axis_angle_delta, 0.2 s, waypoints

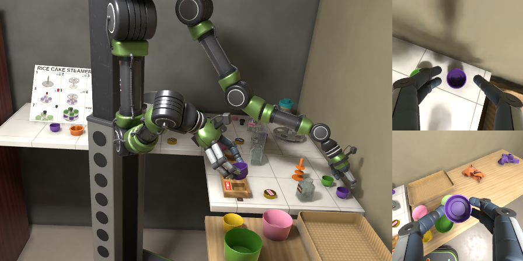R 472 -325 1245, 76 2 -65, 2 -100 0, 41, tips 0 -29 145, 12 29 147, -12 29 146. L 772 266 979, 39 38 -84, 67 -74 -2, 59, tips 0 39 145, 12 -38 147, -12 -37 146. Base. Camera 674 -1130 1708, -34 85 -41, 91 40 8

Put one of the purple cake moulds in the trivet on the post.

right position: 0.0 0.0 0.0; rotation: -0.88 0.48 0.01 0.1; gripper: 2.6; thumb: 0.0 1.0 -0.2; index: 0.0 -0.8 -0.1; middle: 0.0 -0.7 -0.1
left position: 0.0 0.3 -3.9; rotation: -0.17 0.98 -0.06 0.3; gripper: 6.0; thumb: 0.0 0.0 0.0; index: 0.0 0.0 0.0; middle: 0.0 0.0 0.0
base: 0.0 0.0 0.0
